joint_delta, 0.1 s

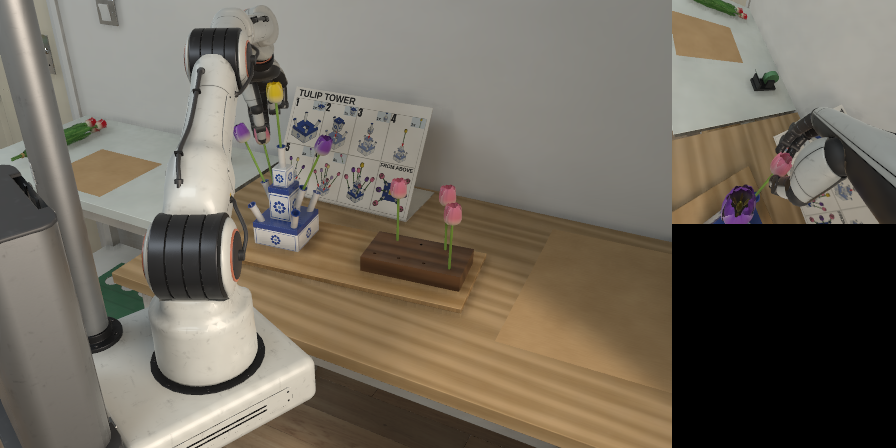R joints -51 51 49 -15 61 -27, 549 629 238, -5 -18 -98, 50 85 -18, 38, tips 21 37 177, 34 96 178, 9 96 178, -14 58 92, -30 56 83. Torso joints 581. Base. Camera -253 -751 850, 52 70 -49, 79 -61 -2

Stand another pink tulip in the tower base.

R498509473492522496508t500495500i500505500m500505500r500499501l500499501
